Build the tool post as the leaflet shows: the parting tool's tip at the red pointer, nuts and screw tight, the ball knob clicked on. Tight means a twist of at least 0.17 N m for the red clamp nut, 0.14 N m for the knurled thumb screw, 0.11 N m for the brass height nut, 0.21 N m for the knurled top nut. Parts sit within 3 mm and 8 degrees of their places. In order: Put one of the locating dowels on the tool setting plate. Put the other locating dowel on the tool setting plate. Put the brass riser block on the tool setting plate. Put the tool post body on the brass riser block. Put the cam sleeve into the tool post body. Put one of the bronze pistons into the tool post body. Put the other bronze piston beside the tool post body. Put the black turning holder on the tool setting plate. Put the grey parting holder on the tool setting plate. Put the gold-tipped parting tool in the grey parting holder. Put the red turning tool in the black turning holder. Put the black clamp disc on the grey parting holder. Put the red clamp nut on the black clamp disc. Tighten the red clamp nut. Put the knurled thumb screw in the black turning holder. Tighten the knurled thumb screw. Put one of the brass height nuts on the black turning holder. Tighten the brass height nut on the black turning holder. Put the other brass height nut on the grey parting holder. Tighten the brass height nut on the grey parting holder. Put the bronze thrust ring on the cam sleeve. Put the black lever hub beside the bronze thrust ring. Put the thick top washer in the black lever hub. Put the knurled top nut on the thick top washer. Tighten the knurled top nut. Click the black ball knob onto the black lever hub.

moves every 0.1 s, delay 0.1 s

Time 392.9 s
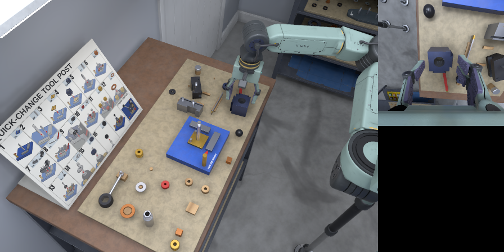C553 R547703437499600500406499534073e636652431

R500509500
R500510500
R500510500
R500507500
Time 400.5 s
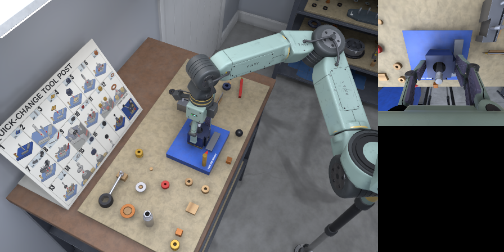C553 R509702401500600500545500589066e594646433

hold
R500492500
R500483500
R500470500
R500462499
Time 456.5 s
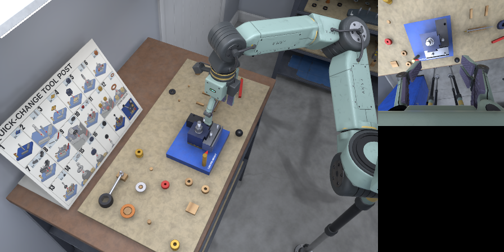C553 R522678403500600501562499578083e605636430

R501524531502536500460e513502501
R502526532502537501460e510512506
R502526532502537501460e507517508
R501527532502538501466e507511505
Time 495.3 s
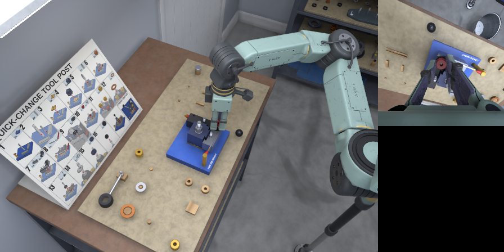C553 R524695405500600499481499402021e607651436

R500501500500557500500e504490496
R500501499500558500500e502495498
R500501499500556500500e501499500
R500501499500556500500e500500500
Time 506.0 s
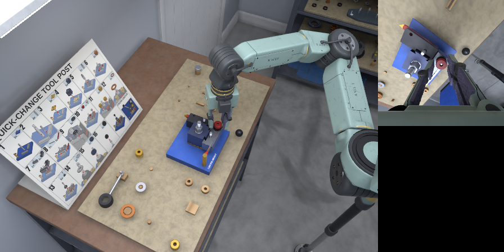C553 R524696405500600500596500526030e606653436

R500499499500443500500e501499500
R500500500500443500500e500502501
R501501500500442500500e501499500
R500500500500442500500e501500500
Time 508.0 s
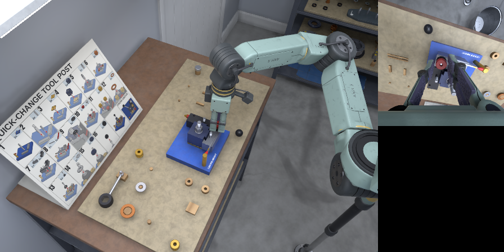C553 R524696405500600499491499400030e606656437

R500500500500482500500
hold
hold
hold
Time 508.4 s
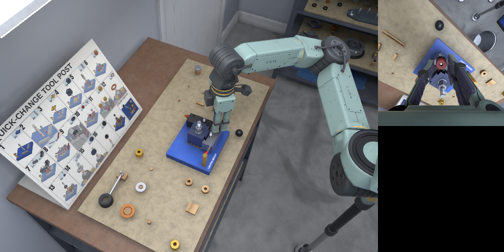C553 R524696405500600499521499402030e604659438

hold
hold
hold
hold
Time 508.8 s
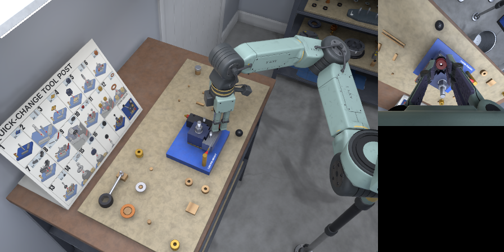C553 R524696405500600499521499402022e604659438

hold
R500500500500500500490
hold
R500500500500504500500
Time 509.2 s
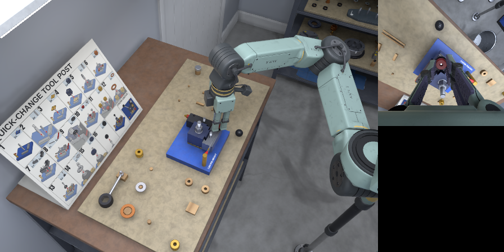C553 R524696405500600499521499402021e604659438

R500500500500524500500e504487497
R500500500500546500500
R500500500500556500500
R500500500500558500500
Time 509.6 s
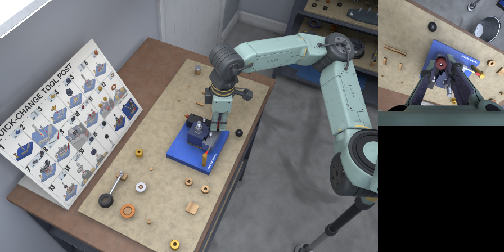C553 R524696405500600499486499401021e606655437

R500500500500557500500
R500500500500558500500
R500500499500558500500e503488495
R500500499500558500500e500500500
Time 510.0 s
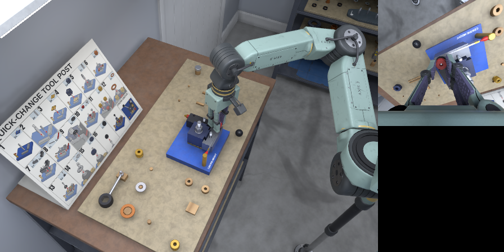C553 R524696405500600500415500447021e609645434

R500500500500558500500e501500500
R500500500500557500500e500498499
R499500500500558500500e500496498
R499500500500557500500e499500500
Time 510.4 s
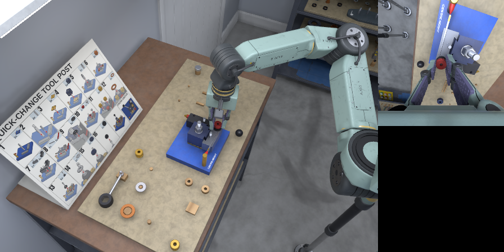C553 R524696404500600500405500531021e609645433

R499500500500558500500e500499500
R500500500500557500500e500501501
R500500500500558500500e500502501
R500500500500558500500e500500500
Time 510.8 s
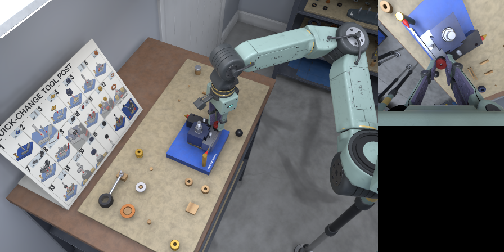C553 R524696404500600500462500592021e609644433

R500500500500558500500e499503501
R500500500500558500500e500498499
R500500500500558500500e499501500
R500500500500557500500e499501500
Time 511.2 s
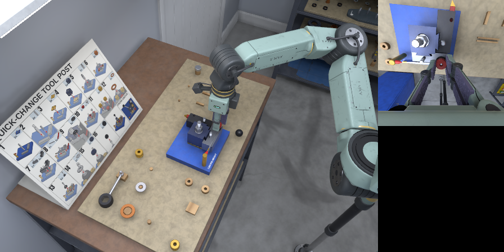C553 R524696404500600501547500588021e609644433

R500500501500557500500e499502501
R500500501500557500500e500497499
R500500500500559500500e500497499
R500500500500558500500e499501500
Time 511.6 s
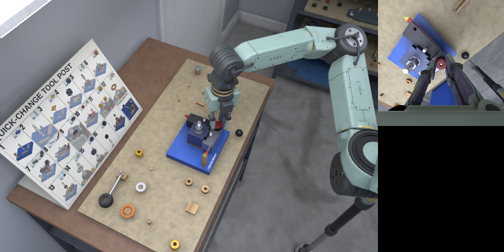C553 R524696404500600500598500521021e609644433

R500500500500557500500e500500500
R500500500500555500500
R500500500500544500500
R500500500500533500510
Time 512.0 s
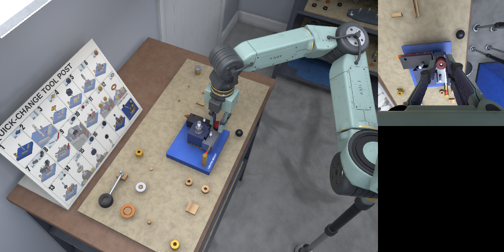C553 R524696405500600500580500440021e609642432

R500500500500518500509
hold
hold
hold
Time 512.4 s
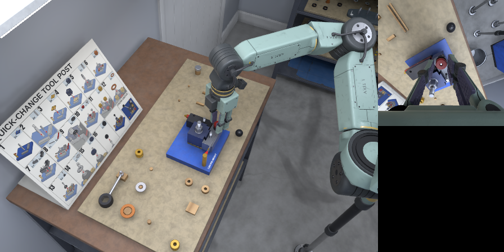C553 R524696404500600500557500418030e610638430

hold
R500500500500476500500e497514507
R500500500500452500500
R499500500500443500500
R500500500500443500500
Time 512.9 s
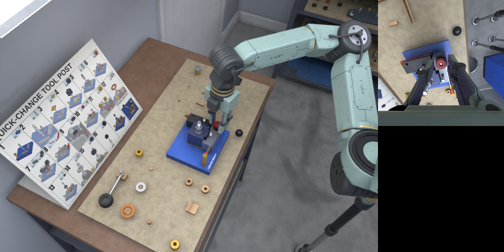C553 R524696404500600500583500444030e609643433

R500500500500442500500
R500500500500441500500
R500500500500442500500e497508502
R500500499500443500500e499501500
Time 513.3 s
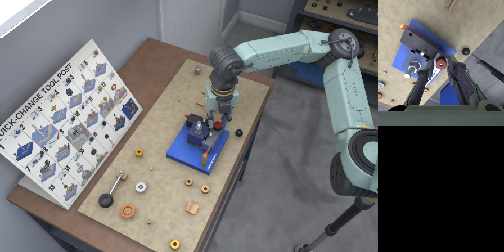C553 R524696405500600500596500527030e607652436

R500500499500443500500e500499500
R500500500500443500500e500502501
R500500500500442500500e501500500
R500500500500443500500e501503501
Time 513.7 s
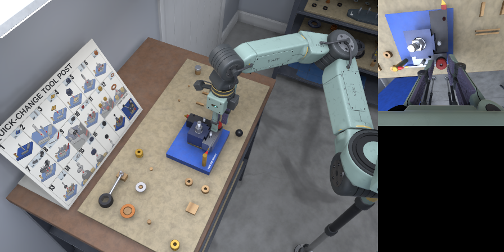C553 R524696404500600500541500591030e606653436

R500500500500443500500e502499500
R500500500500443500500e500500500
R501500500500442500500e501500500
R500500500500442500500e501502501
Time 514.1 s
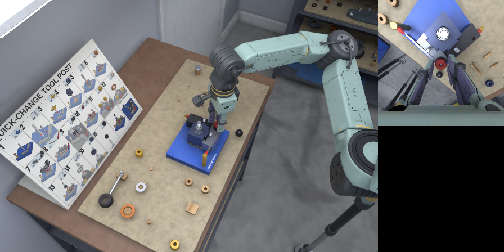C553 R524696404500600500458500591030e606653436

R500500500500443500500e501500500
R500500500500442500500e499501500
R500500500500442500500e500500500
R500500500500442500500e501497499
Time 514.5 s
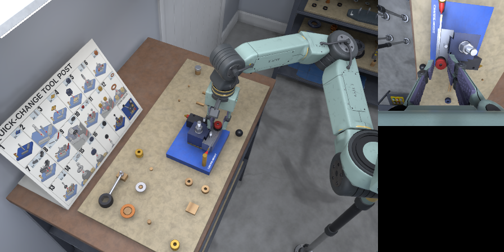C553 R524696404500600500403500526030e607653436

R500500501500442500500e501500500
R500500501500443500500e500500500
R500500500500443500500e499500500
R500500500500442500500e498498499
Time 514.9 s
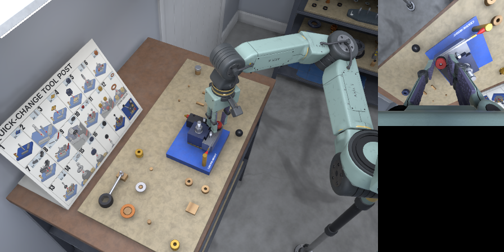C553 R524696405500600500418499443030e607653436

R500500500500442500500e498501500
R500500500500444500500
R500500500500455500500
R499500500500467500484
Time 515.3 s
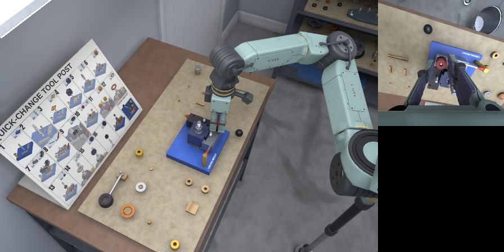C553 R524696404500600499490499400030e606655437

R499500500501482500500
R500500500
hold
hold
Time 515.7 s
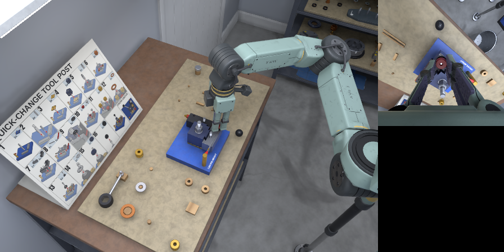C553 R524696405500600500521500402022e604659438

hold
hold
R501500500500500500490
R501500500500504500500
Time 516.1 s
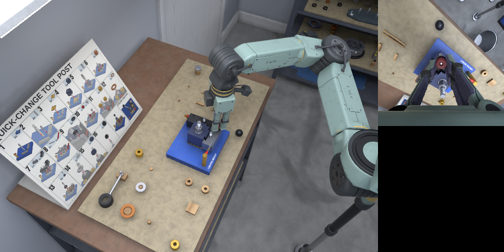C553 R524696405500600500521500402021e604659438

R500500500500524500500e503488497
R500500500499545500500
R500500500500555500500
R500500500500558500500
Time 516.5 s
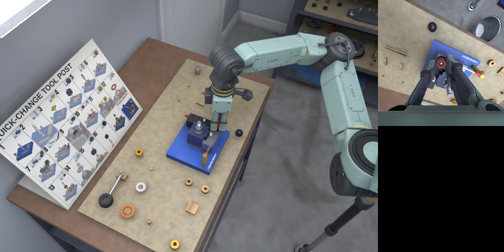C553 R524696405500600500486500401021e606654437

R500500499500557500500e508476492
R500500499500556500500
R500500499500557500500e503492497
R499500499500558500500e500504502
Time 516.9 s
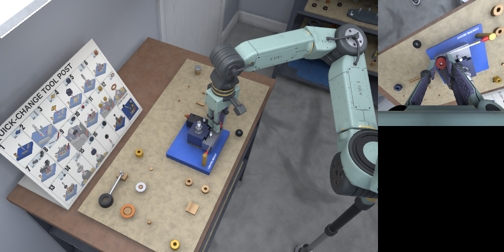C553 R524696405500600500410500457021e609644433

R499500499500557500500e500500500
R499500499500557500500e500501501
R499500499500557501500e501500500
R499500499500558501500e501502501
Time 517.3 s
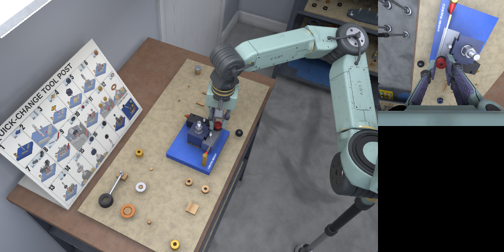C553 R524696405500600500405500531021e609645433

R499500499500558500500e499502501
R499500500500558500500e500500500
R499500500500557500500e499502501
R499500500500558500500e500498499
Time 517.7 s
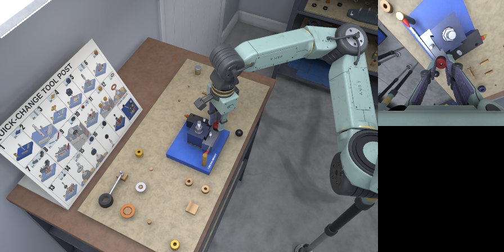C553 R524696404500600500462500592021e609645433

R499500500500558501500e500500500
R499500501500558500500e501497499
R499500501500557500500e499500500
R499500501501558500500e499500500
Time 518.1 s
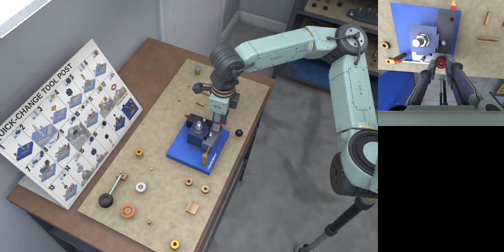C553 R524696404500600500546500589021e609644433

R500500501501558500500e499502501
R500500501501558500500e499502501
R500500501500557500500e500498499
R500500501500557500500e499501500
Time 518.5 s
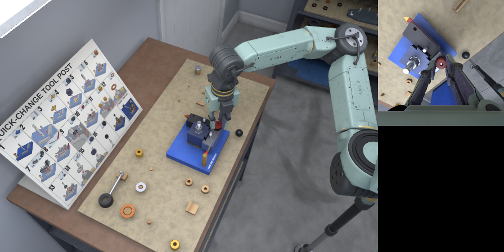C553 R524696404500600500598500520021e609645434

R500500501500558500500e500498499
R500500501500555500500
R501500500500545500500
R501500500500533499510
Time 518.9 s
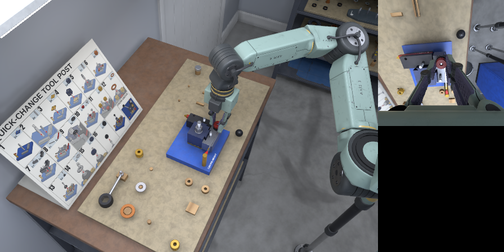C553 R524696405500600500574500433021e610640431

R500500500500517499509
R500500500500506500500
hold
hold
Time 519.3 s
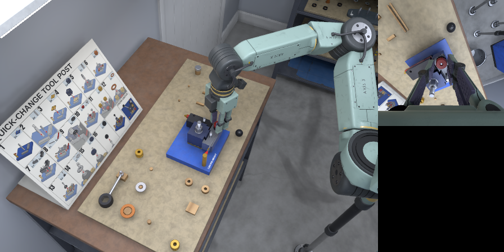C553 R524696405501600500557500418030e610638430

hold
R500500500500475500500
R500500500500451500500e494524511
R500500500500444500500
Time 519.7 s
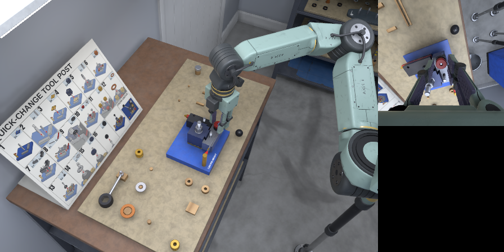C553 R524696404500600500582500443030e609642432

R500500500500443500500
R500500500500444500500
R499500500500443500500
R500501500500441500500e496510503
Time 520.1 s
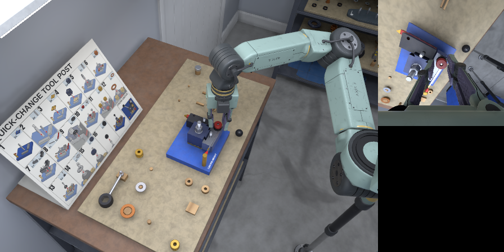C553 R524696405500600500599500516030e607650435

R500501500501442500500
R500500499500443500500e501499500
R500500499500443500500e501500500
R501499500500442500500e502497499
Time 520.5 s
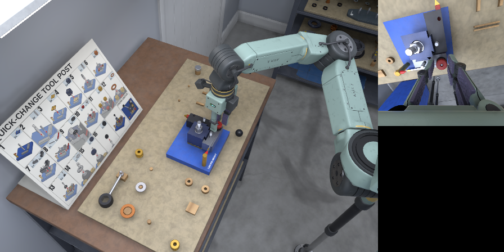C553 R524696404500600500551500586030e606653436

R500500500500442500500e501503501
R500500500500442500500e502499500
R500500500500442500500e502499500
R500500500500443500500e502496499
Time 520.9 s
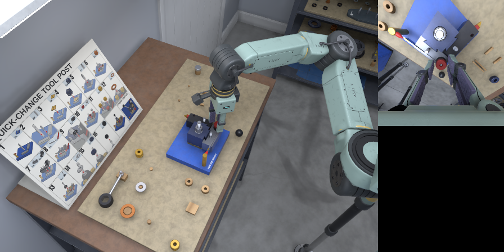C553 R524696404500600500467500594030e607653436

R500500500500443500500e500500500
R500500500500444500500e500500500
R500500500500443500500e500503501
R501500500500442500500e500500500
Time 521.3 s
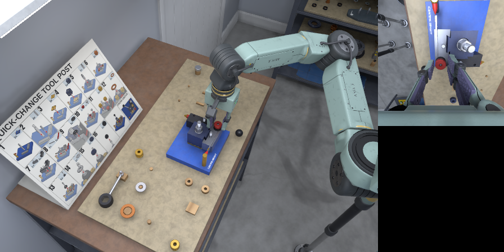C553 R524696404499600500407500537030e607653436

R500500500500441500500e500500500
R500500501500442500500e500500500
R500500501500443500500e499501500
R500500500500444500500e500500500
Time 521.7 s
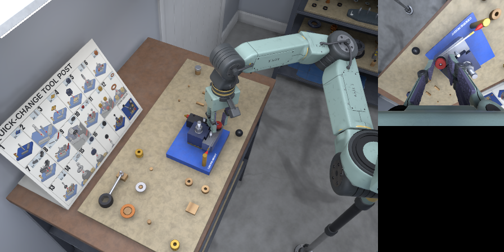C553 R524696405500600499413499451030e607653436

R500500500500443500500e500497499
R500500500500443500500e499498499
R499500500500444500500
R499500500500454500500
